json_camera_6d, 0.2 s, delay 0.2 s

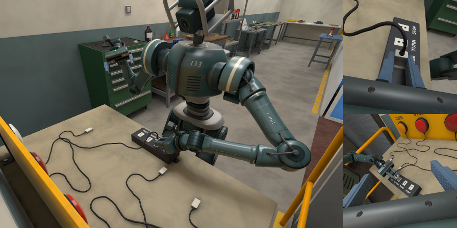R -239 -217 864, 27 75 -61, -95 31 -4, 110. L -55 124 828, -69 10 72, 63 -40 67, 21. Base. Camera 611, 4 -85 -53
{"right": {"position": [-0.239, -0.217, 0.864], "rotation": [-0.164, -0.586, -0.794, -0.949, 0.314, -0.036], "gripper": 0.110}, "left": {"position": [-0.055, 0.124, 0.828], "rotation": [-0.355, -0.911, -0.209, 0.631, -0.398, 0.665], "gripper": 0.021}, "base": [0.000, 0.000, 0.000]}

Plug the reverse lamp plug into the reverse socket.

{"right": {"position": [-0.239, -0.217, 0.864], "rotation": [-0.163, -0.586, -0.794, -0.949, 0.314, -0.037], "gripper": 0.070}, "left": {"position": [-0.055, 0.123, 0.828], "rotation": [-0.355, -0.911, -0.208, 0.632, -0.398, 0.665], "gripper": 0.050}, "base": [0.000, 0.000, 0.000]}
